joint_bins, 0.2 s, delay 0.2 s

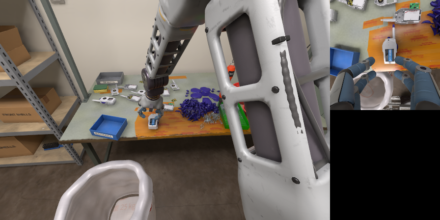R joints -22 32 113 0 16 118, 844 222 124, 31 12 -94, -8 -98 -16, 44, tips 18 -30 146, 18 30 146, -18 30 147, -18 -30 147. Torso joints 365. Camera 312 185 604, 75 -5 -66, -6 -100 0

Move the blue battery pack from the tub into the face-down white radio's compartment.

done
